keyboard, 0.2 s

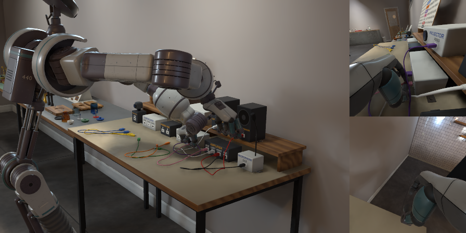R 226 532 1672, 21 97 15, 58 0 -81, 20, tips 24 30 133, 25 86 135, 9 54 93. L 86 747 2219, 23 88 42, 74 12 -66, 0, tips 18 -45 133, 28 -70 137, 9 -56 78. Base. Camera 1571, 0 26 97, 100 0 0

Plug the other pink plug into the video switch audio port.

R> x1 L> d2 r1 w3 q1
